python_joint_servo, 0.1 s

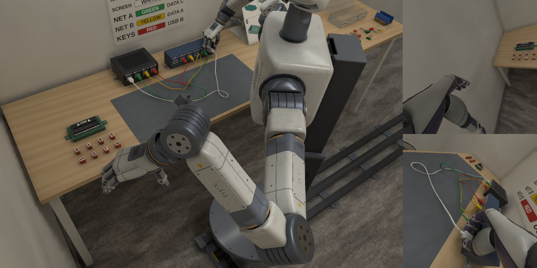R joints 51 90 -106 60 -6 55 60, 305 -650 50, 1 2 -100, 73 69 2, 14, tips 18 33 124, 25 62 125, 6 61 126, -10 43 56, -22 42 51. L joints -5 81 50 112 87 -100 16, 396 485 478, 0 0 -100, -100 0 0, 96, tips 15 12 123, 21 -106 124, 4 -106 125, -13 -107 122, -28 -104 102. Torso joints 761. Base. Camera 244 875 1097, 4 -66 -75, -99 -10 4
right.servo_j([0.890, 1.565, -1.846, 1.056, -0.113, 0.962, 1.049])
right.gripper.move(0.014)
right.move_thumb(0.018, 0.033, 0.124)
right.move_index(0.025, 0.062, 0.125)
right.move_middle(0.006, 0.061, 0.126)
right.move_ring(-0.010, 0.043, 0.056)
right.move_little(-0.022, 0.042, 0.051)
left.servo_j([-0.079, 1.418, 0.881, 1.958, 1.521, -1.753, 0.272])
left.gripper.move(0.096)
left.move_thumb(0.015, 0.012, 0.123)
left.move_index(0.021, -0.106, 0.124)
left.move_middle(0.004, -0.106, 0.125)
left.move_ring(-0.013, -0.107, 0.122)
left.move_little(-0.028, -0.104, 0.102)
torso.move(0.761)
base.move(0.000, 0.000, 0.000)

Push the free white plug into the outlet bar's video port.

right.servo_j([0.890, 1.550, -1.844, 1.021, -0.111, 0.974, 1.049])
right.gripper.move(0.000)
right.move_thumb(0.017, 0.057, 0.114)
right.move_index(0.022, 0.049, 0.120)
right.move_middle(0.005, 0.049, 0.120)
left.servo_j([-0.080, 1.424, 0.878, 1.959, 1.524, -1.748, 0.277])
